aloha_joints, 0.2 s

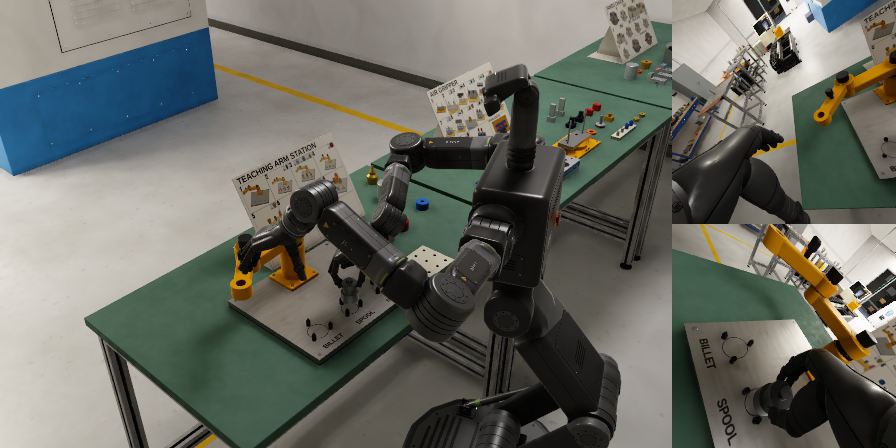R joints 84 1 -98 104 -136 84 -88, 389 130 106, 0 0 -100, 97 26 0, 34, tips 16 21 124, 24 71 125, 6 71 125, -10 43 56, -22 42 51. L joints 4 99 25 101 96 -80 14, 402 479 382, 0 0 -100, -100 1 0, 96, tips 15 12 123, 21 -106 124, 4 -106 125, -13 -107 122, -28 -104 102. Torso joints 323. Base. Camera -205 1503 1234, 35 -77 -53, -92 -40 -3
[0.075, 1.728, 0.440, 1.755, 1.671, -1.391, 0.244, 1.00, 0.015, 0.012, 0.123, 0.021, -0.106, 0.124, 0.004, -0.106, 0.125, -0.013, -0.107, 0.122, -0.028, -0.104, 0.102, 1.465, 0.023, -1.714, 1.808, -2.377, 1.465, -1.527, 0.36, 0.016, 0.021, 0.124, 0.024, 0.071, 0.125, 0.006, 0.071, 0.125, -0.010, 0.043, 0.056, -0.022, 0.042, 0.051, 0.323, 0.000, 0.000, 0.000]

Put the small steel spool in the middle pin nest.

[0.076, 1.726, 0.440, 1.757, 1.670, -1.391, 0.245, 1.00, 0.015, 0.012, 0.123, 0.021, -0.106, 0.124, 0.004, -0.106, 0.125, -0.013, -0.107, 0.122, -0.028, -0.104, 0.102, 1.465, 0.016, -1.713, 1.804, -2.379, 1.467, -1.524, 0.21, 0.019, 0.051, 0.114, 0.022, 0.055, 0.121, 0.006, 0.056, 0.120, -0.011, 0.044, 0.055, -0.021, 0.042, 0.051, 0.323, 0.000, 0.000, 0.000]
